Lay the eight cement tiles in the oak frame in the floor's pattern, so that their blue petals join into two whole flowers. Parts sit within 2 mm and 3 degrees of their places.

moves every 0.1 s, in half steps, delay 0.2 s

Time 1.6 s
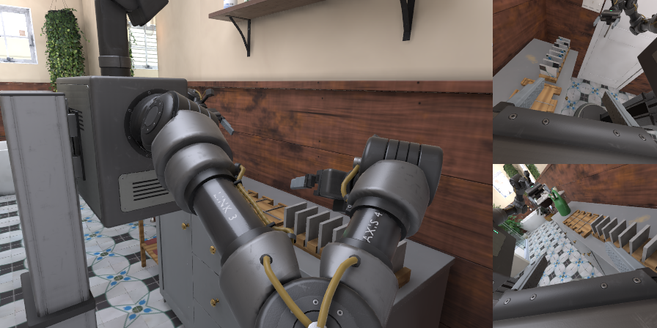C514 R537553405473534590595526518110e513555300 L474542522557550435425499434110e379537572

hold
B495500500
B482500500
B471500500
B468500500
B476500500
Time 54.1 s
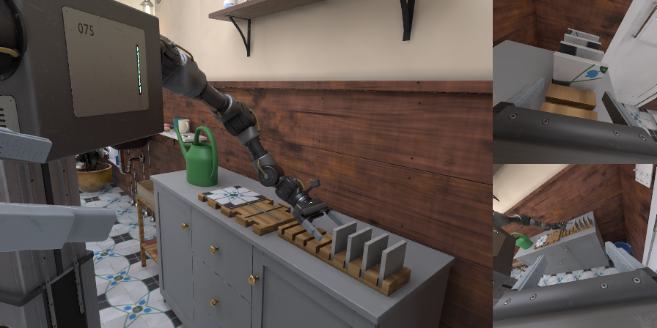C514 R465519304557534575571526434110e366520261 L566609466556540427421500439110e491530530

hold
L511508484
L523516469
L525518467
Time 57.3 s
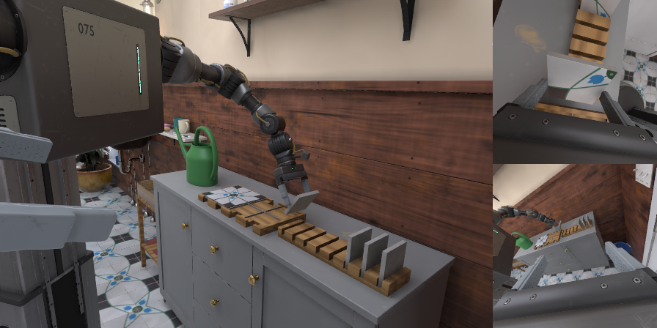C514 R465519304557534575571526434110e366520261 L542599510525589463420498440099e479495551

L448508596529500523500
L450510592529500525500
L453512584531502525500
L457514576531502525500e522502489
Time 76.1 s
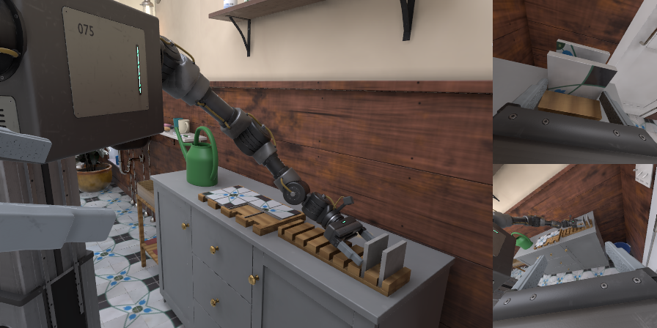C514 R465519304557534575571526434110e366520261 L586613440557537426421500439099e503541505

L500474500
L500462502
L498456504500500500500
L490460510504500504500
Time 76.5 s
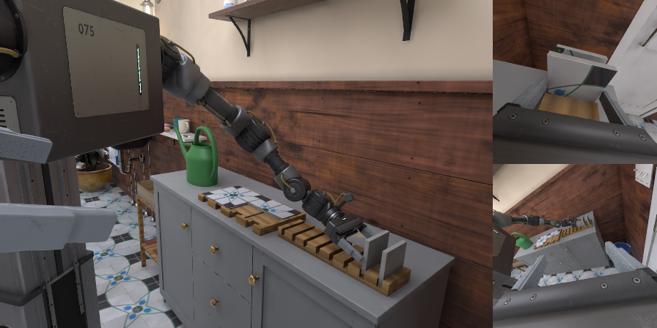C514 R465519304557534575571526434110e366520261 L586608440557537427421500439099e503538509

L483466519510500508500
L469474531517500513500
L458478544521500517500
L442482560525500519500
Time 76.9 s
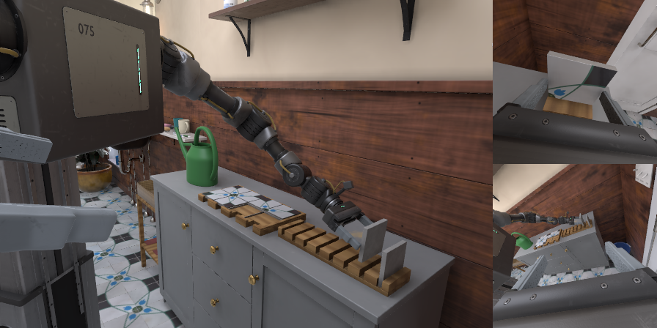C514 R465519304557534575571526434110e366520261 L582601444555546430421501438099e503528519

L431486573529500521500
L423490581531500523500
L421494583529500523500
L421498585529500523500
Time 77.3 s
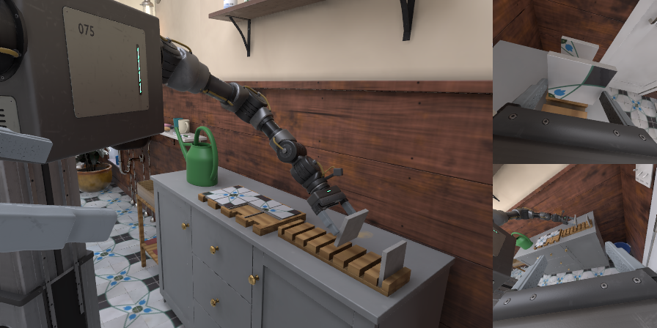C514 R465519304557534575571526434110e366520261 L569598459547567442421502438099e499513533

L421500585529500523500
L419502585529500521500
L419504585529500521500e473460529
L421506585531500523500
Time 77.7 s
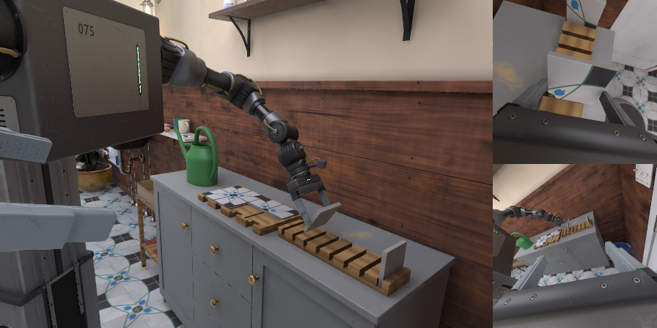C514 R465519304557534575571526434110e366520261 L551598477535584459421502438099e491503542

L423506583531498523500
L425510579531498525500
L431512575531500525500
L437512569531500523500
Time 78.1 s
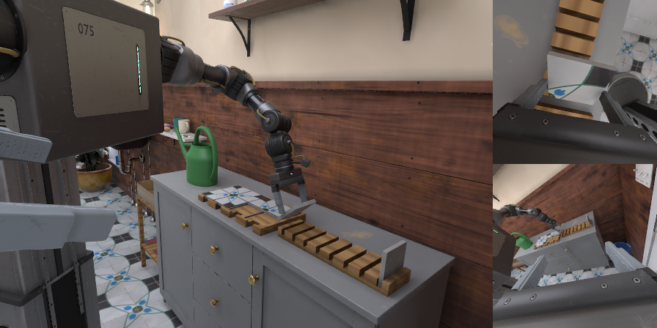C514 R465519304557534575571526434110e366520261 L535600495520596480421503438099e487497546

L442514562531498523500
L448516556531498523500
L454518550531498523500
L460520542531500523500
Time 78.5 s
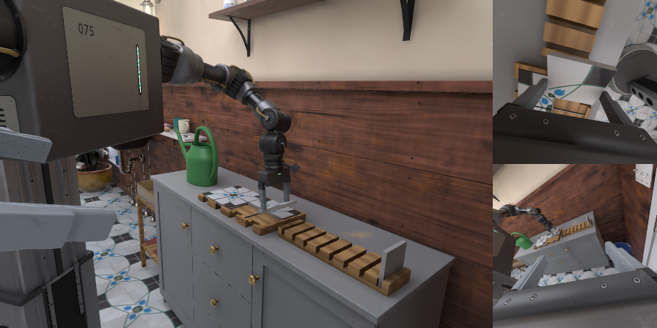C514 R465519304557534575571526434110e366520261 L522603508504600502421504439099e488498545

L467522533529500521500
L477524525525498517500
L485524517519498513500e539522462
L488524510512500510500
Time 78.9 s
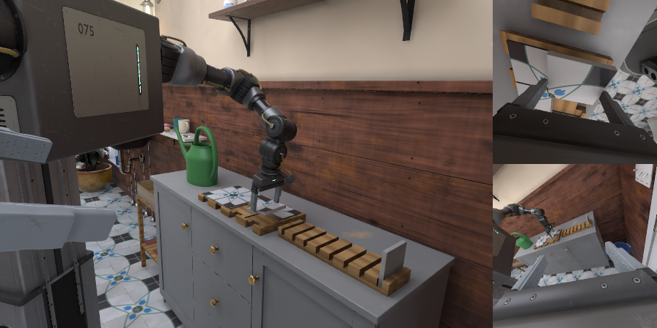C514 R465519304557534575571526434110e366520261 L515608516489597522421505439099e496502539

L494522504508500506500
L496514502
L500506500
hold
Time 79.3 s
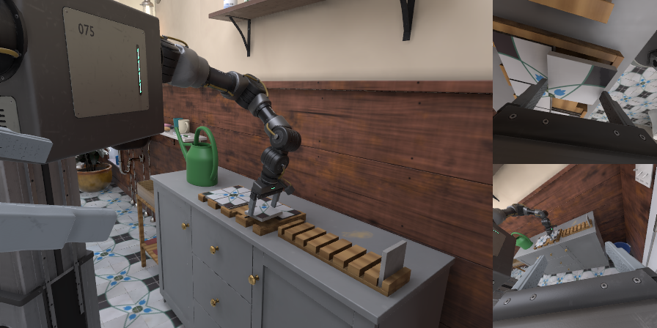C514 R465519304557534575571526434110e366520261 L514612517484594529421505439099e500506534

hold
hold
L498502500
L498506500
L500508500
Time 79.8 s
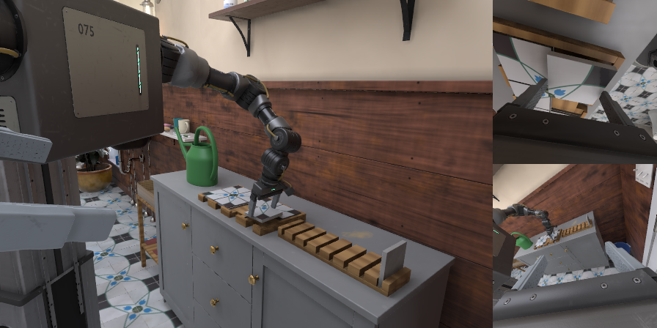C514 R465519304557534575571526434110e366520261 L514613518484594529421505439099e500506534

L500510500498502498500
L500510500
L498508502
L496504502
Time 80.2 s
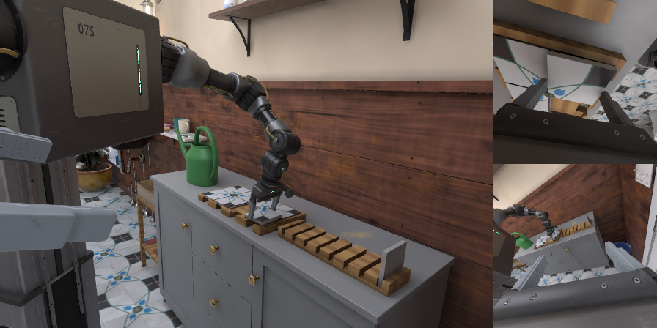C514 R465519304557534575571526434110e366520261 L513616518485595528420505440099e500507534

L492502500
L494504500502500502500
L498506500504500506500
L500506498504498506500
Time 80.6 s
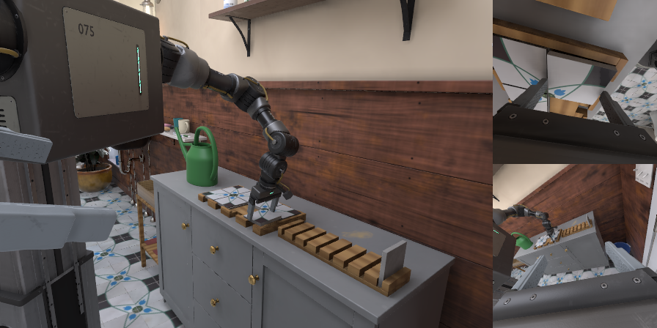C514 R465519304557534575571526434110e366520261 L513617518485595529420506440099e500508534

L502506498504500504500
hold
hold
hold
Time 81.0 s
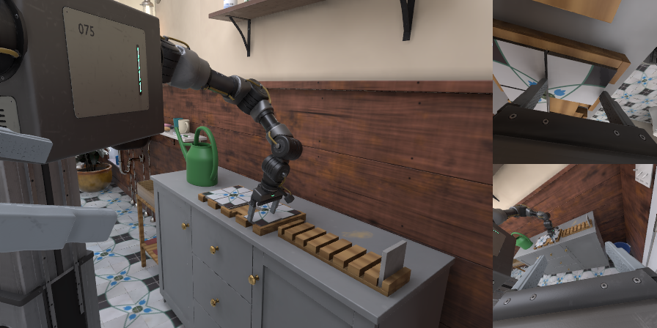C514 R465519304557534575571526434110e366520261 L513618518481593531420504440099e502510531

L500502500500500500511
hold
hold
hold
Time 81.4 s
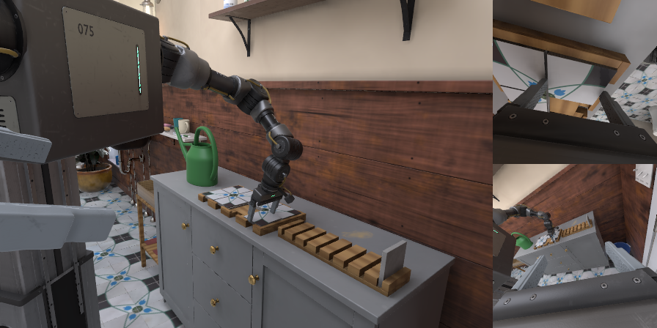C514 R465519304557534575571526434110e366520261 L513618518481593531420504440103e502510531

hold
hold
L508492498498500496500
L514476491496500494500
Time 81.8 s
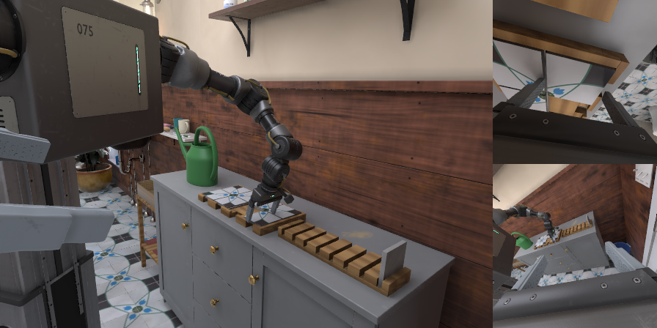C514 R464519304557534575571526434110e366520261 L512618518481593531420504440109e502510531

L521466479490500490500
L533466467481500487500
L546470450475500483500
L560472436471500479500
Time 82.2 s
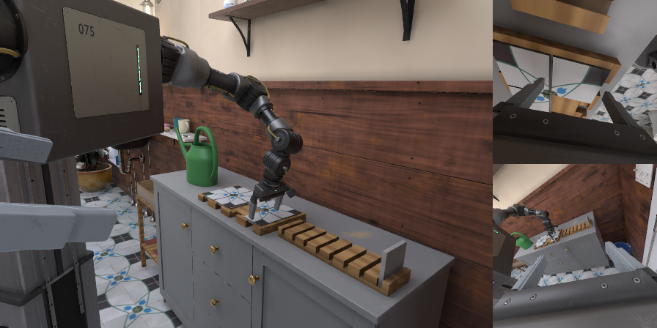C514 R465519304557534575571526434110e366520261 L517612513488596523420505440110e500505535

L571474423469502477500
L577478419467502477500
L579482415467500477500
L581484413469500479500e512500490
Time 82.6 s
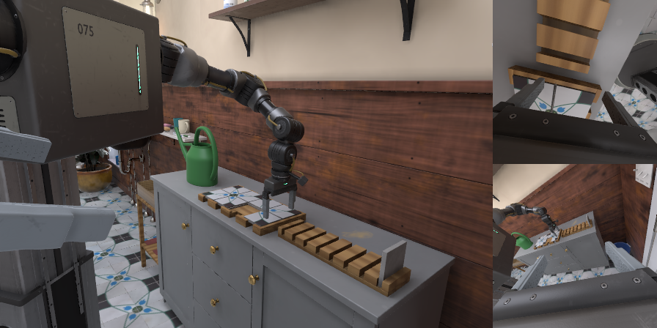C514 R465519304557534575571526434110e366520261 L532607498504600501420504439110e498503537

L583486411469500479500e517504483
L583488413469502477500
L581492413471502477500
L581494413469500477500
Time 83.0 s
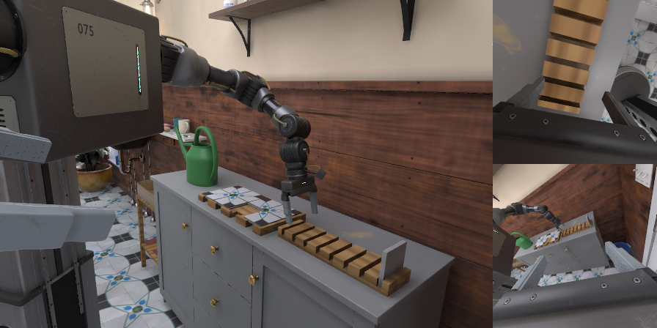C514 R465519304557534575571526434110e366520261 L549604479519596479421502439110e502504533

L581496415469500477500
L575498419469500477500
L569500423467500477500
L565500429467500475500
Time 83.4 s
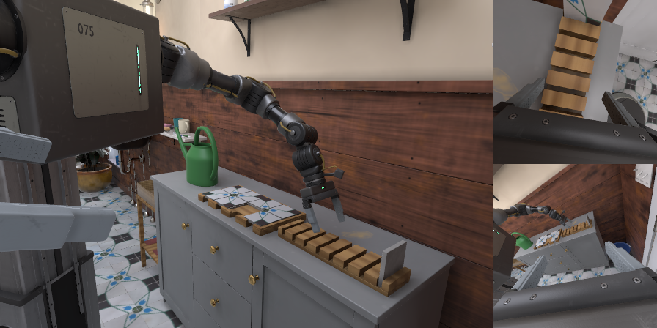C514 R465519304557534575571526434110e366520261 L566602460533585459421501439110e505511527

L560504436469500475500
L556508440469502475500
L548510446469502477500
L542512454469500479500
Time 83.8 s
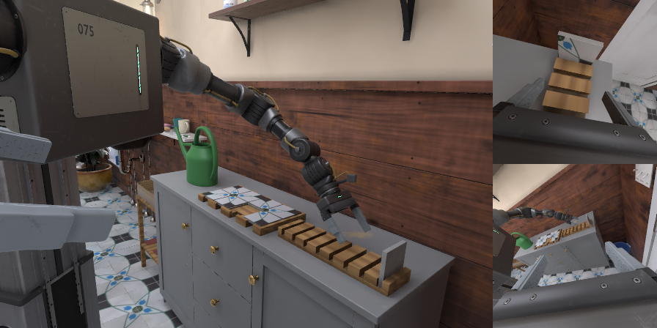C514 R465519304557534575571526434110e366520261 L580603446546566440420501439110e507521520

L535514463473500479500
L523518473477500483500
L513520483483498487500
L508522490490498492500
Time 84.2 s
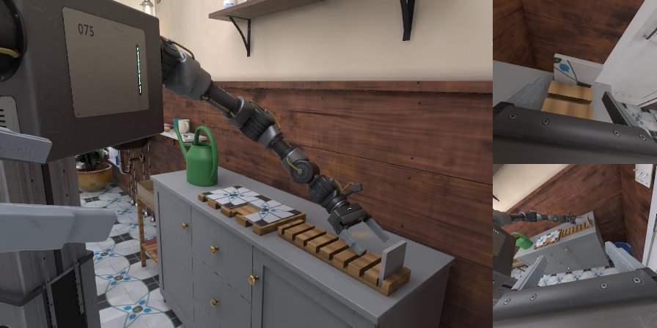C514 R465519304557534575571526434110e366520261 L587605438553546429420500440110e506533510

L504516496494500496500
L500510498
L500506500
L500502500
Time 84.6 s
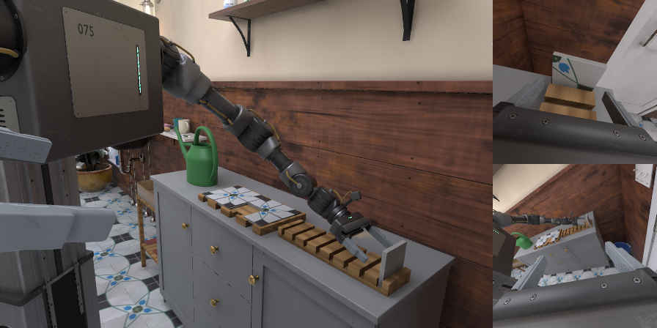C514 R465519304557534575571526434110e366520261 L588609436555540427420500440110e505539505

hold
hold
L511510484500498498500
L523518469
L525518467
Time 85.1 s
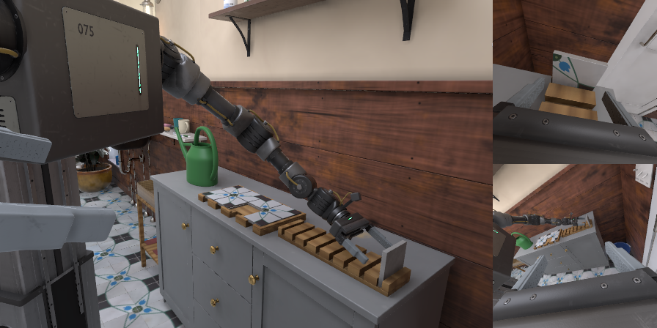C514 R465519304557534575571526434110e366520261 L589609436555540427420500440110e505540503

L521512477
L510506488
hold
hold
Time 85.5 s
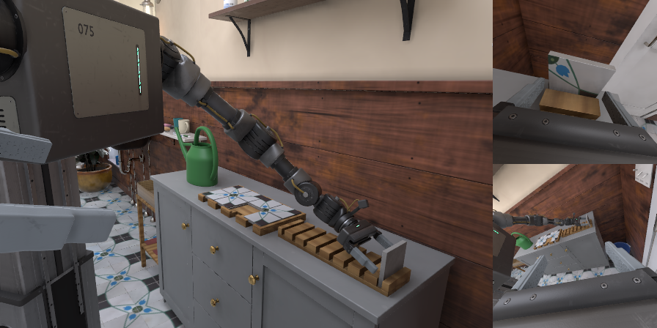C514 R465519304557534575571526434110e366520261 L593613430556539427421500439110e507543494

hold
L500500500500500500460
L500500500500500500460
L500500500500500500460
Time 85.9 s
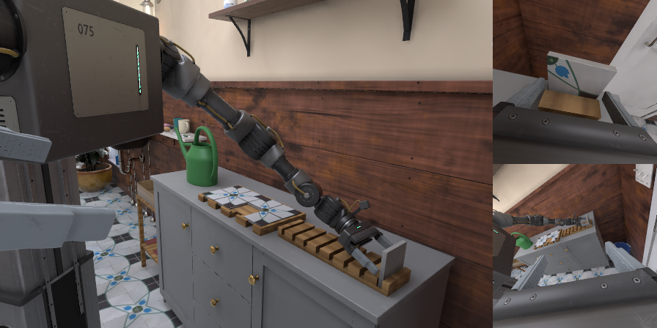C514 R464519304557534575571526434110e366520261 L593613430556539427421500439110e507542494

L500500500500500500460
L500500500500500500490
L500500500500500500490
L500498500500500500490
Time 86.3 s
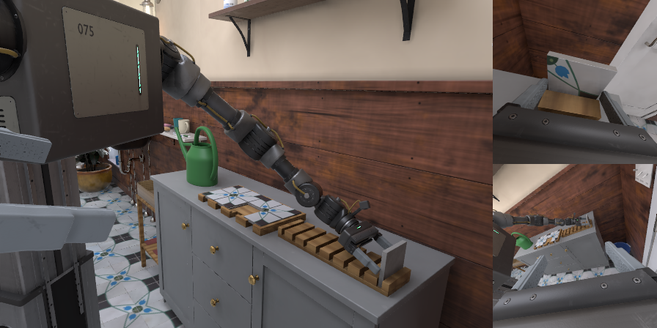C514 R465519304557534575571526434110e366520261 L593613430556539427421500439099e507543494

L500488500
L500474500
L500460502
L496456504500500500500
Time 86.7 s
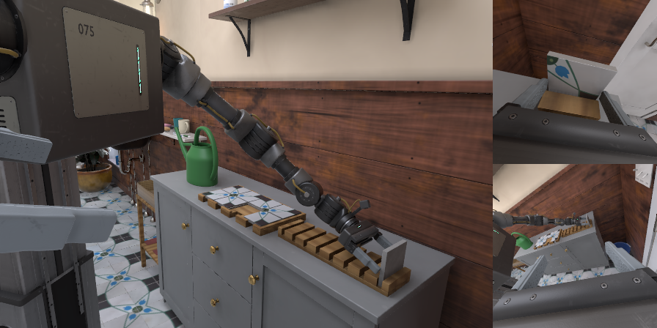C514 R465519304557534575571526434110e366520261 L594610430556540427421500439099e507541496

L488458512504500504500
L479468525510500508500
L464476541516500511500
L450480556521500515500
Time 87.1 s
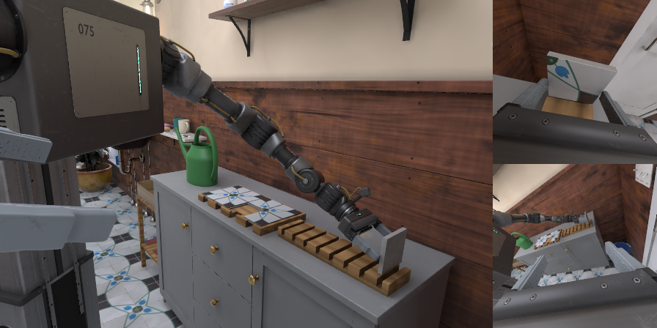C514 R465519304557534575571526434110e366520261 L591603433555544429421501439099e508533507

L435484571521500517500
L427486581521500517500e477436577
L425490585523500517500
L425492585523500517500
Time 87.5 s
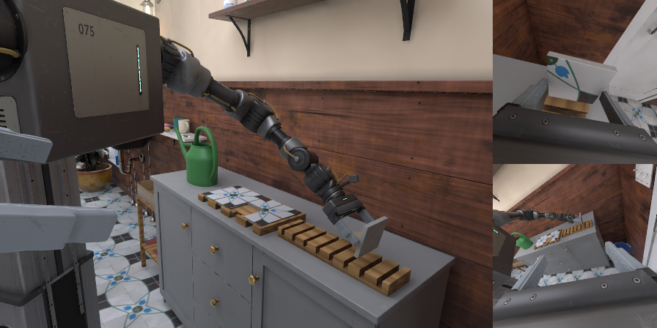C514 R465519304557534575571526434110e366520261 L578599447549561438421501438099e504521523

L425496585523500515500
L423498587523500515500
L423498587521500517500
L423500587521500517500
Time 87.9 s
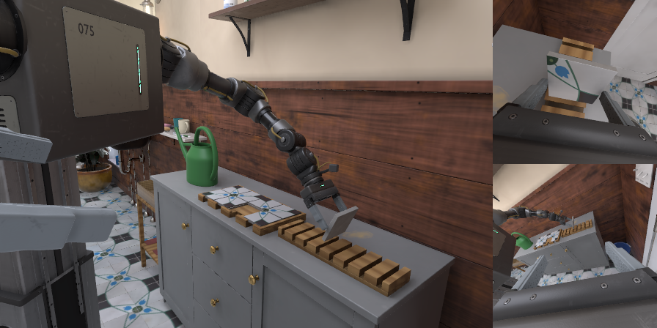C514 R465519304557534575571526434110e366520261 L562598465542576450421503438099e496509537

L423502587521500517500
L423502585521500515500
L423504585521500515500
L421506587521500517500
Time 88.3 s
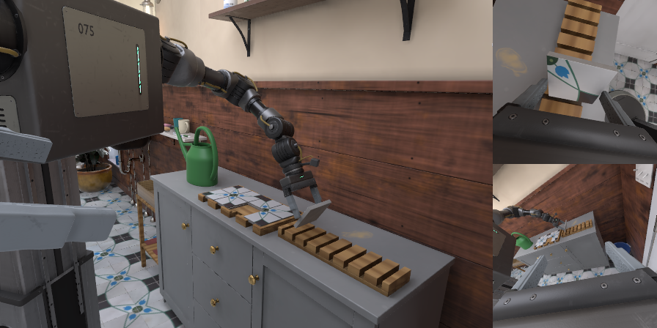C514 R465519304557534575571526434110e366520261 L546598484532587463421503438099e487501546

L423506589523498517500
L423506589525498517500
L421508589525500519500
L421510587525500521500
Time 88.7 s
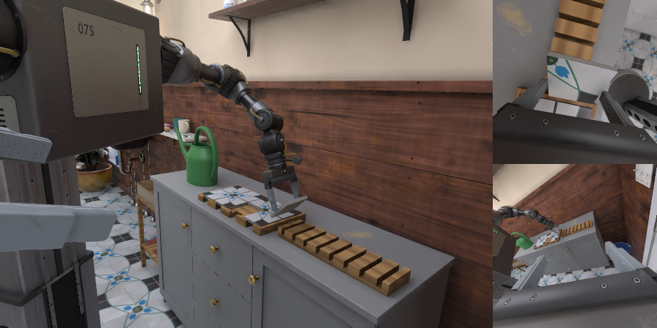C514 R465519304557534575571526434110e366520261 L529600503521595479421504438099e478495551

L423512585527498521500
L427514583529498521500
L429516579531500523500
L437518573531500523500
